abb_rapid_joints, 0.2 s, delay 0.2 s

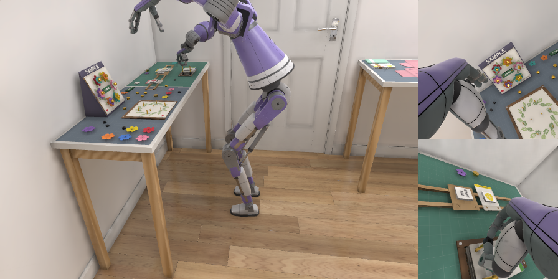R joints 84 72 -80 130 29 -88 102, 438 -313 861, 3 -4 -100, 78 -62 5, 4, tips 18 33 106, 19 59 108, 7 45 64, -10 42 57. L joints 44 106 16 124 100 -78 38, 399 325 1180, 0 0 -100, -100 0 0, 96, tips 15 12 123, 21 -106 124, 4 -106 125, -13 -107 122. Torso joints 413. Base. Camera -70 1551 1346, 17 -86 -48, -99 -16 -5
T_ROB_R: MoveAbsJ [83.7,71.9,-79.6,130.4,28.7,-88.2,101.9], vmax, fine, tool0;
T_ROB_R: g_MoveTo 3.6;
T_ROB_R: Set_thumb [17.9,33.4,105.9];
T_ROB_R: Set_index [18.6,59.3,107.9];
T_ROB_R: Set_middle [6.8,44.7,64.2];
T_ROB_R: Set_ring [-10.0,42.0,57.5];
T_ROB_L: MoveAbsJ [44.4,106.0,16.2,123.7,100.2,-78.0,37.6], vmax, fine, tool0;
T_ROB_L: g_MoveTo 96.0;
T_ROB_L: Set_thumb [15.0,12.0,123.1];
T_ROB_L: Set_index [21.1,-105.7,124.2];
T_ROB_L: Set_middle [4.0,-106.2,125.3];
T_ROB_L: Set_ring [-12.5,-106.9,121.5];
Set_torso [413.4];
Set_base [0.0,0.0,0.0];

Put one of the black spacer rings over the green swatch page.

T_ROB_R: MoveAbsJ [83.0,72.2,-79.8,129.7,28.1,-87.1,102.0], vmax, fine, tool0;
T_ROB_R: g_MoveTo 0.0;
T_ROB_R: Set_thumb [17.5,35.1,104.7];
T_ROB_R: Set_index [18.7,54.3,104.9];
T_ROB_R: Set_middle [6.8,44.7,64.1];
T_ROB_R: Set_ring [-9.9,41.2,58.1];
Set_base [0.1,0.0,0.0];
